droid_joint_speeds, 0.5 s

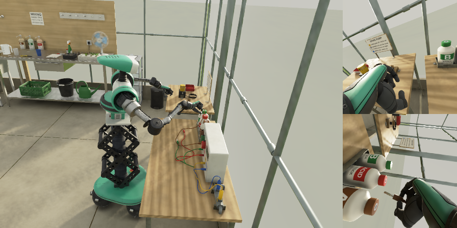R joints 58 45 -55 101 24 -40 -19, 663 -157 248, 81 -30 -51, 42 89 16, 0, tips 18 36 105, 18 59 107, 6 45 63, -10 43 56, -22 41 51. L joints -7 76 6 133 40 -56 72, 473 285 204, 28 -25 -93, -93 -30 -20, 14, tips 18 -26 106, 17 -67 108, 7 -43 74, -10 -40 66, -22 -39 59. Torso joints 290. Base. Camera -21 -1800 1111, 22 86 -45, 97 -22 5

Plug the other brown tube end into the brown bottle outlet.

[0.24, 0.07, -0.28, -0.30, 0.40, 0.44, -0.64, 1.00, -0.002, -0.014, 0.016, -0.003, 0.010, 0.014, 0.000, 0.002, -0.003, 0.001, 0.002, -0.001, -0.001, 0.004, -0.005, 0.00, 0.00, 0.00, 0.00, 0.00, 0.00, 0.00, 0.86, 0.000, 0.000, 0.000, 0.000, 0.000, 0.000, 0.000, 0.000, 0.000, 0.000, 0.000, 0.000, 0.000, 0.000, 0.000, 0.000, 0.000, 0.000, 0.000]
